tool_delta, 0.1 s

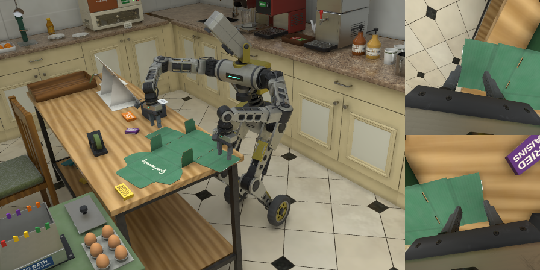R -329 926 1922, 4 100 -8, -69 9 72, 50. L 25 926 1554, -7 100 5, -69 -8 72, 50. Base. Camera 1781, -4 46 88, 100 8 0

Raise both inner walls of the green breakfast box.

R492508505499497500500 L492493504501498500500 B500500500
